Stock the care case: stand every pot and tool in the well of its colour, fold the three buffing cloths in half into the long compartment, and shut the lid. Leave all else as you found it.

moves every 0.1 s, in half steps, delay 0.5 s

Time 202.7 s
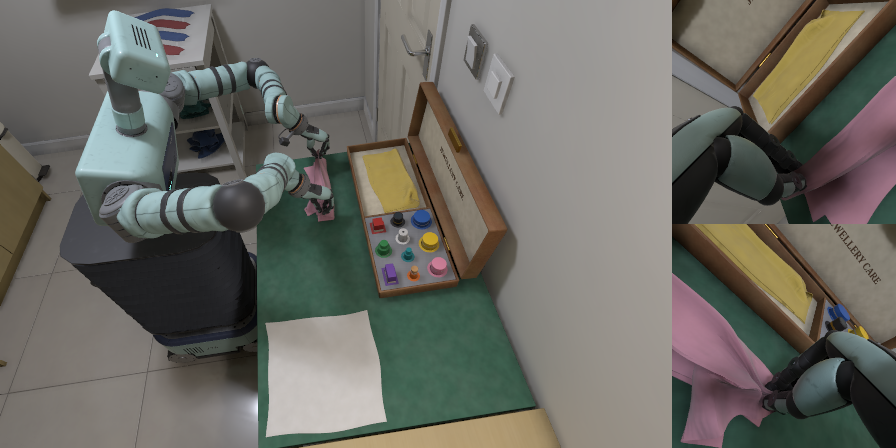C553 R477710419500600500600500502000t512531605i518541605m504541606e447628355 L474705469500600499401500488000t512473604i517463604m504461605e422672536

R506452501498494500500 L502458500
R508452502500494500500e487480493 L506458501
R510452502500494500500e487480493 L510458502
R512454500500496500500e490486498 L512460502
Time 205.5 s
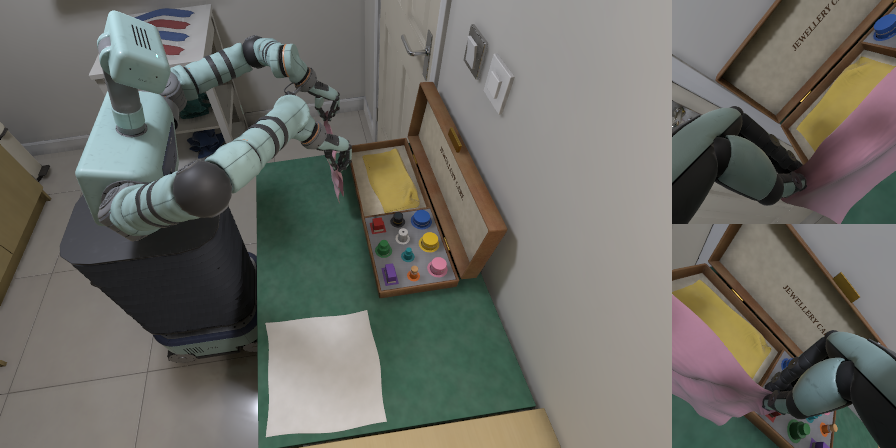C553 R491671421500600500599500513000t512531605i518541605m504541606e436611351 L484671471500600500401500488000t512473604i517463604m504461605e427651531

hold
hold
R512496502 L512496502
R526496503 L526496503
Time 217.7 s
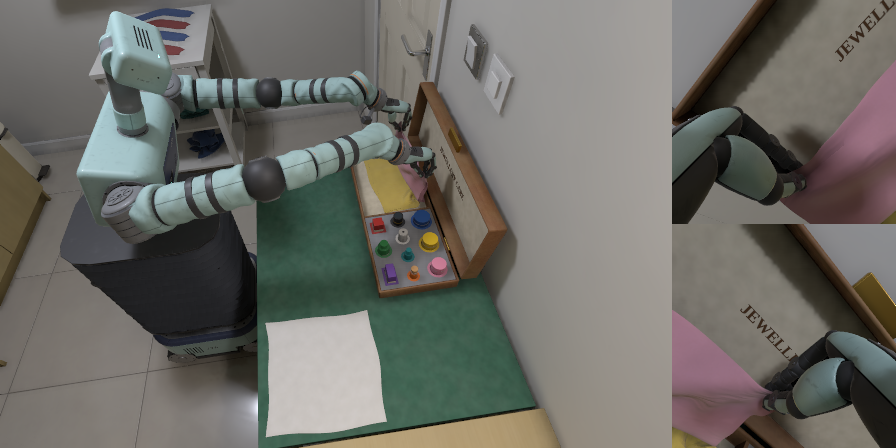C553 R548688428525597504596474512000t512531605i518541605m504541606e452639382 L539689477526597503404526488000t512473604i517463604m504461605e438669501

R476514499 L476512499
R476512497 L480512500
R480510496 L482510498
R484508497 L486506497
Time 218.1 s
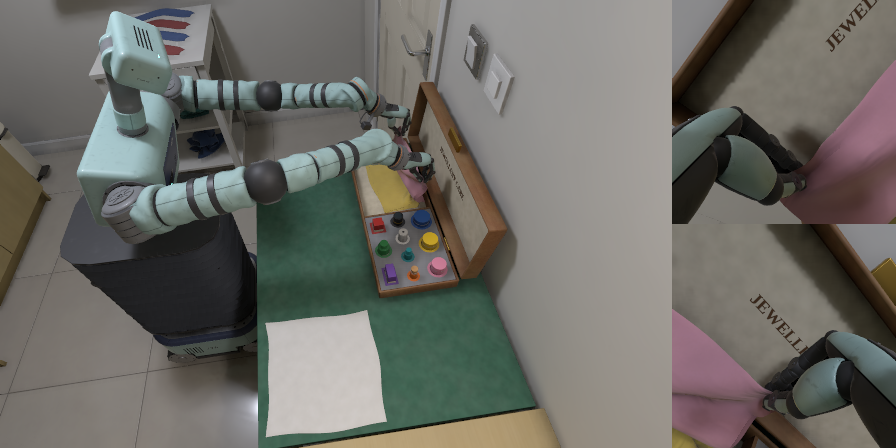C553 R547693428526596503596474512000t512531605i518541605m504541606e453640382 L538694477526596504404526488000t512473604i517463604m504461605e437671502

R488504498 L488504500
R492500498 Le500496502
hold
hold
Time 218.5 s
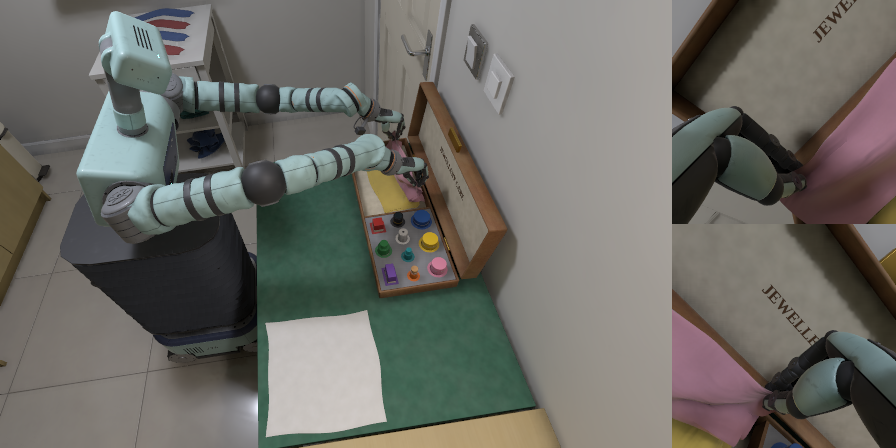C553 R543696427527596503596473512000t512531605i518541605m504541606e452638379 L534697477526596504404526488000t512473604i517463604m504461605e435676505

hold
R492500498 L492500498
R488502500 L488502500
R482504498 L482504498
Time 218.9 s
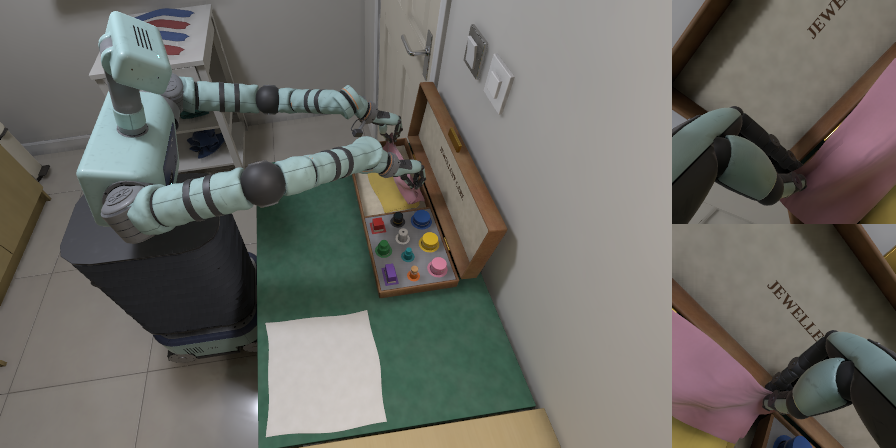C553 R542698427526596503596473512000t512531605i518541605m504541606e452638378 L533699476526596504404526488000t512473604i517463604m504461605e434678507

R478506497e498496498 L476506497
R478508497e500498500 L474508497
R476508497e501500496 L476508497
R476508497e499500494 L476508497
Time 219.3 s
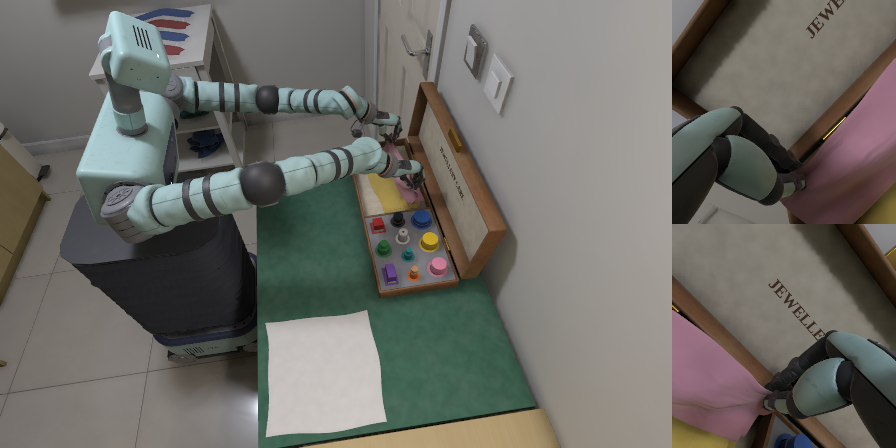C553 R541698427526596503596474512000t512531605i518541605m504541606e452637377 L532699476526597504404526488000t512473604i517463604m504461605e434678507

R480508496e500502498 L476508499
R484506497 L482504498
R488502500 L488502500
R492500500
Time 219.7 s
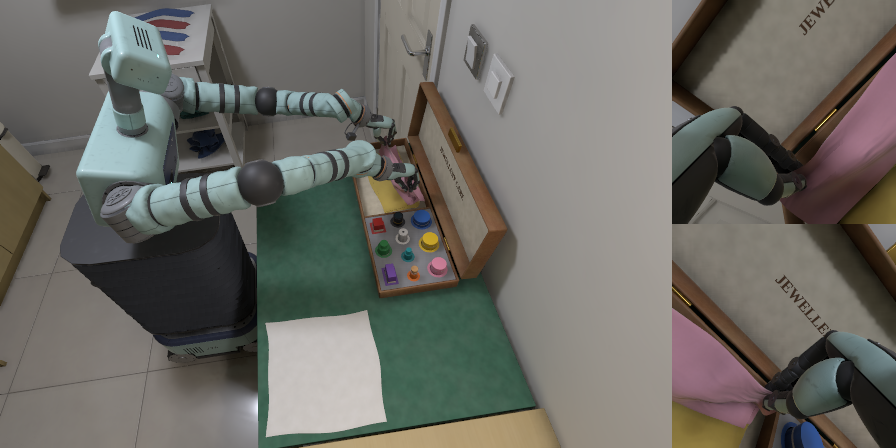C553 R537701427527596503596473512000t512531605i518541605m504541606e452635376 L528701476526596504404526488000t512473604i517463604m504461605e432682510

R496498499
hold
hold
R500486500 L500486498
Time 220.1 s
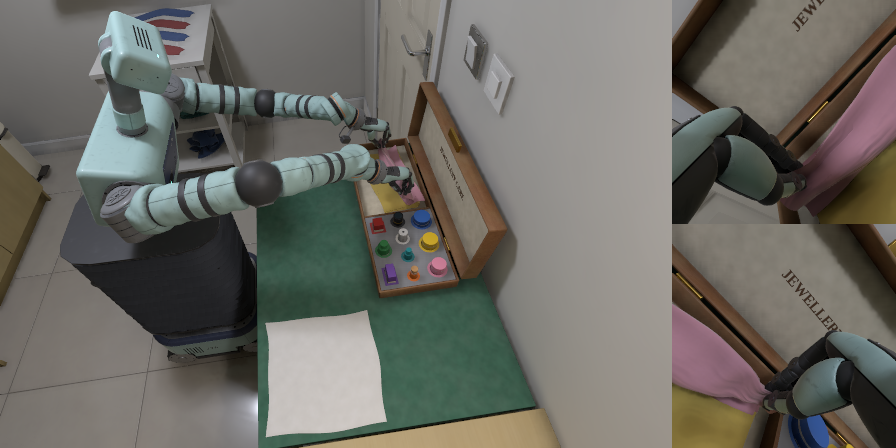C553 R534703426527596503596473512000t512531605i518541605m504541606e451634374 L524703475526596504404526488000t512473604i517463604m504461605e430685512

R504476501 L506476499
R508468500500500502500 L510466502
R510462500 L514458503500500502500
R512456502 L516454501
R514452501500500502500 L516452501
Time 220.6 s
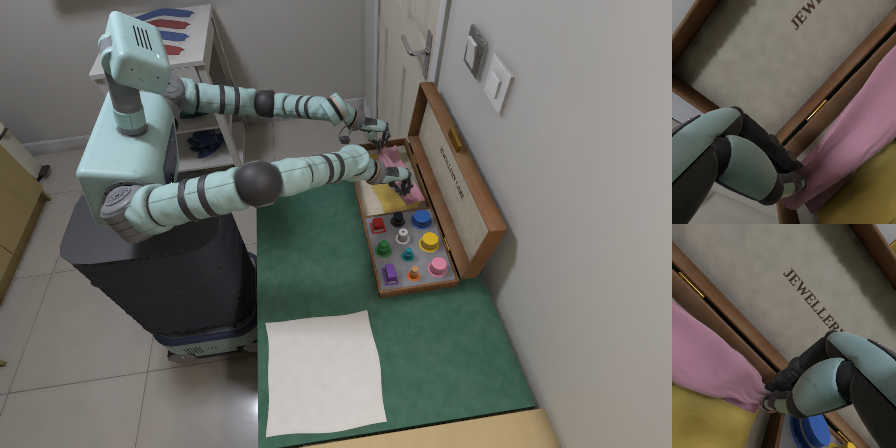C553 R534703426526596503596474512000t512531605i518541605m504541606e451634374 L524703475526597504404526488000t512473604i517463604m504461605e430686513

R510452500 L514450501500500502500
R506452501502500502500 L514450503
R504450501 L512450500500500502500
R502450500500500502500 L510450500
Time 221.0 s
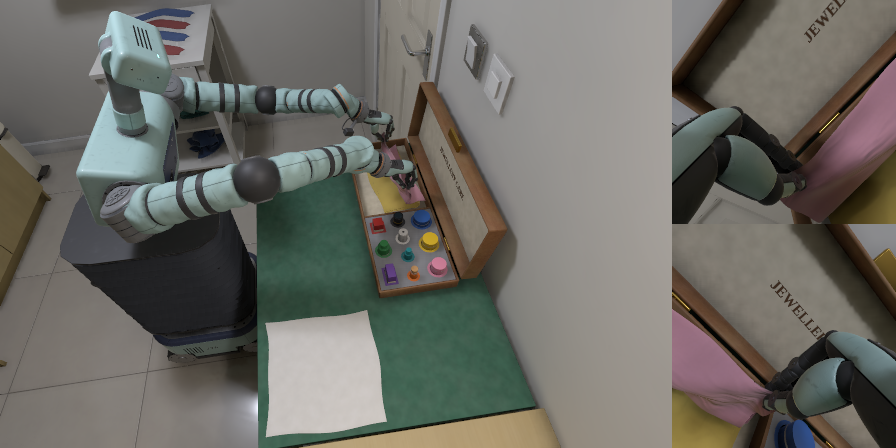C553 R537696426525597503596475512000t512531605i518541605m504541606e451632375 L527696476525597503404525488000t512473604i517463604m504461605e432681511

R502454498 L508454502500500502500
R500462500500500502500 L508460502
R498470500500500502500 L506468501500498502500
R498478500 L502478500
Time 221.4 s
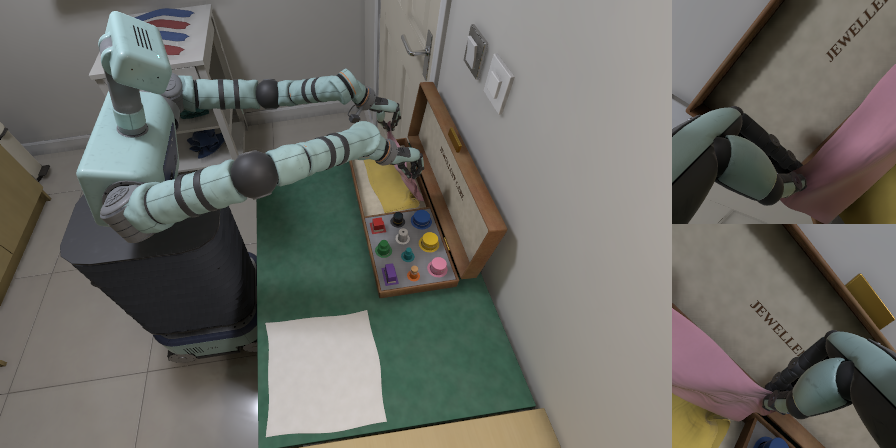C553 R539686427523597503596476512000t512531605i518541605m504541606e450630376 L531686476523597503404523488000t512473604i517463604m504461605e435673507

R498488500 L498488500
hold
R496496499
hold
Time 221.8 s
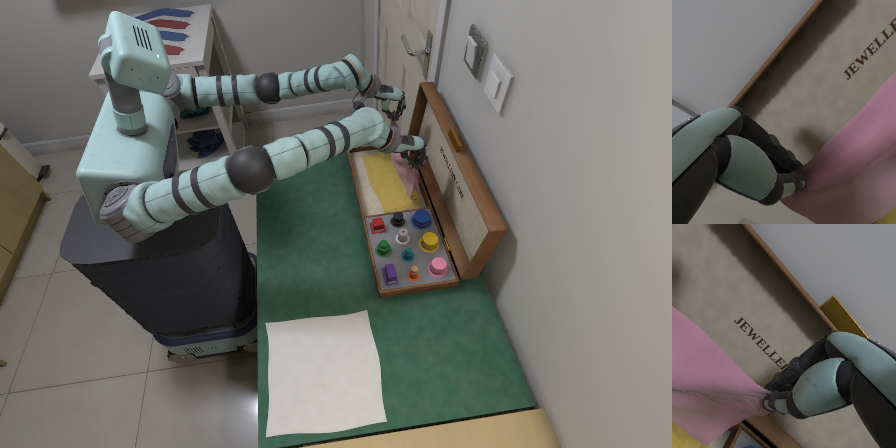C553 R540677427522598503597478512000t512531605i518541605m504541606e449627377 L534677476522598502403522488000t512473604i517463604m504461605e438666504

hold
hold
L496496501
hold
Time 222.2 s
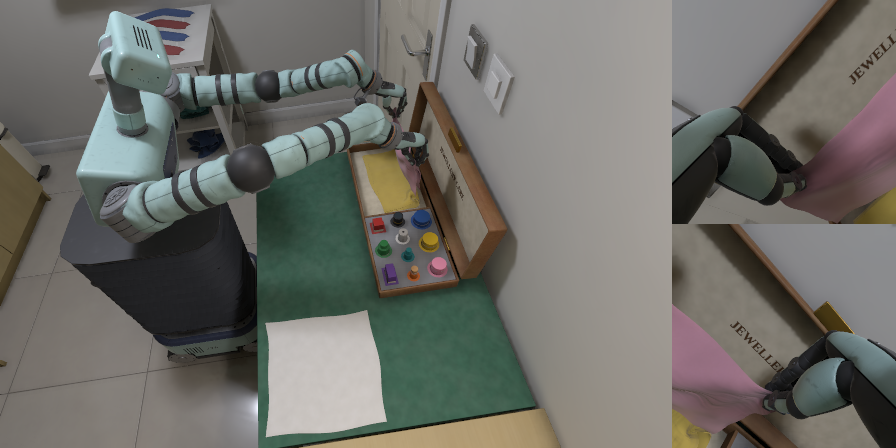C553 R541676427521598503597478512000t512531605i518541605m504541606e449627378 L534675476521598503403521488000t512473604i517463604m504461605e438663502

hold
hold
hold
hold
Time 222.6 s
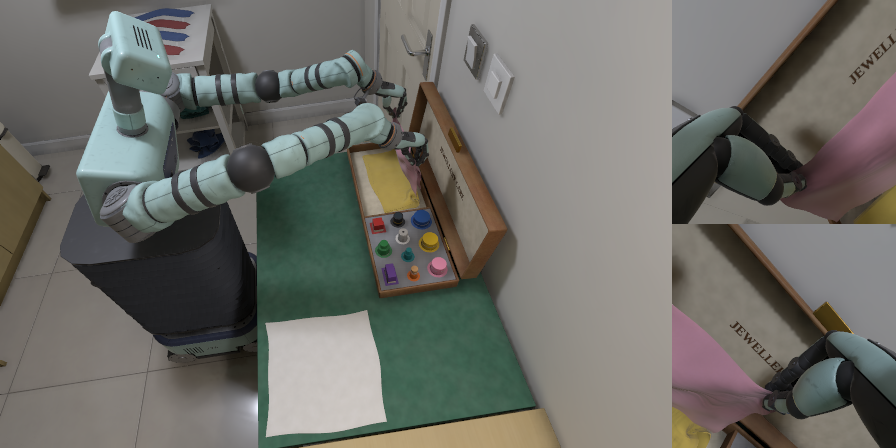C553 R541675427522598503597478512000t512531605i518541605m504541606e449627377 L534675476521598503403521487000t512473604i517463604m504461605e438663502

hold
hold
hold
hold
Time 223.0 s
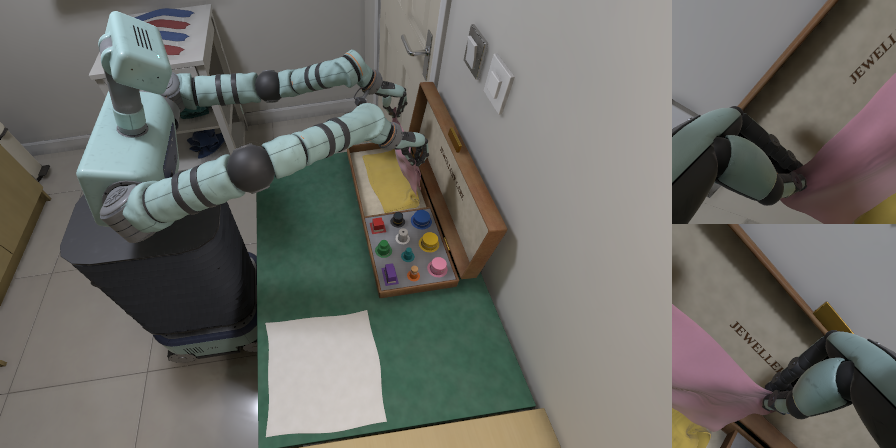C553 R541675427521598503597478512000t512531605i518541605m504541606e449627377 L534675477521598503403521487000t512473604i517463604m504461605e438663502

hold
hold
hold
hold
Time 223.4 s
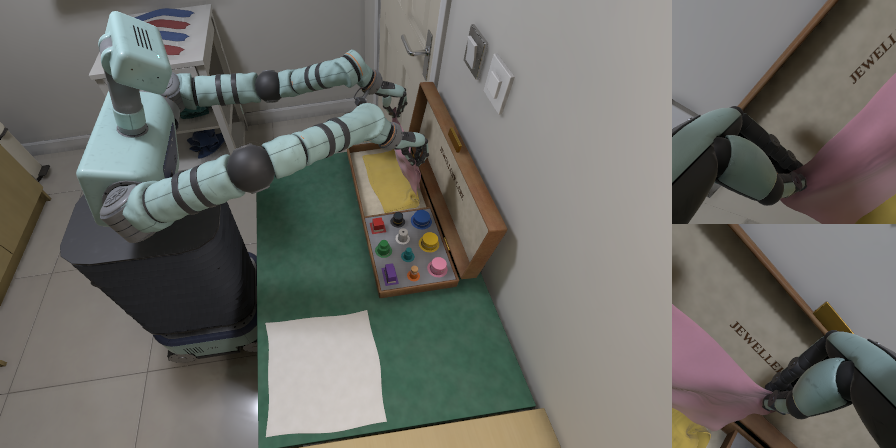C553 R541675427521598503597478512000t512531605i518541605m504541606e449627377 L534675477521598503403521487000t512473604i517463604m504461605e438663502

hold
R494500499 L498502502500502498500
R494504499 L500506500501502494500
R494510499 L502510500502500492500
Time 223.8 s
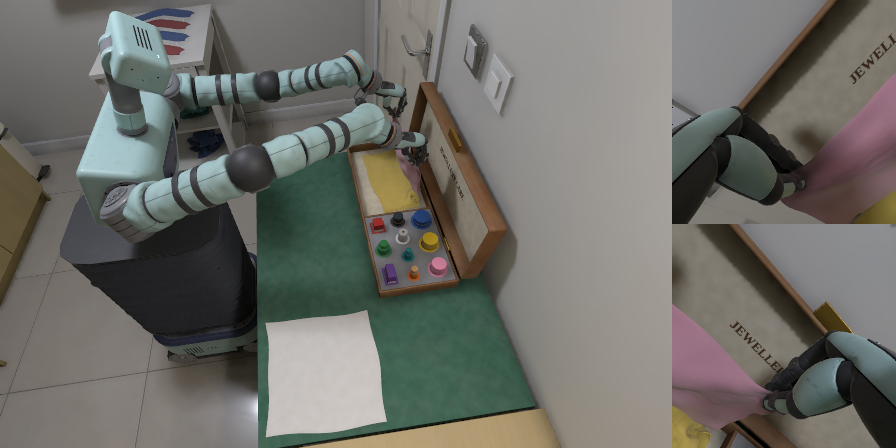C553 R541675427521598503597478512000t512531605i518541605m504541606e449627377 L534675476521598503403521487000t512473604i517463604m504461605e438663502

R492512498 L502512500502500492500
R490512498 L500516500500500492500
R488512500 L496516499500500492500
R486512499500500502500 L488514500501500494500e495516513
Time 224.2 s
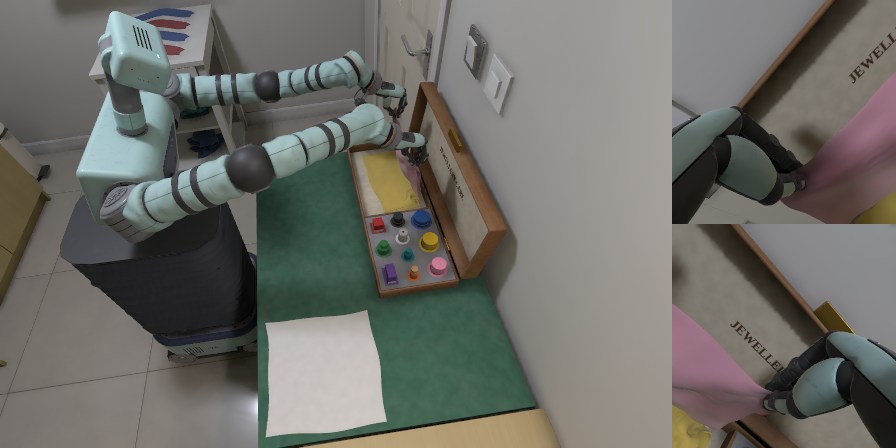C553 R540676427522598503597478512000t512531605i518541605m504541606e449627377 L534676477522597503403522488000t512473604i517463604m504461605e438664503

R486510499 L480510500501500496500e494514517
R484510499 L478510499
R484510497 L480510498
R486510497 L482508498
